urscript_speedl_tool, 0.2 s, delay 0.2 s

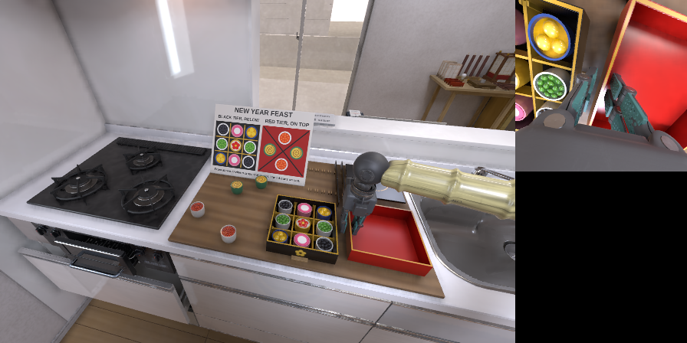R 297 596 483, 0 100 0, 97 0 -25, 24. Base. Camera 654, 0 61 79, 100 0 0

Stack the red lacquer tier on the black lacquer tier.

speedl(in_tool([-0.002, -0.002, 0.002, 0.00, 0.00, 0.00]), a=5)
rq_move(200)
set_base([0.000, 0.000, 0.00])
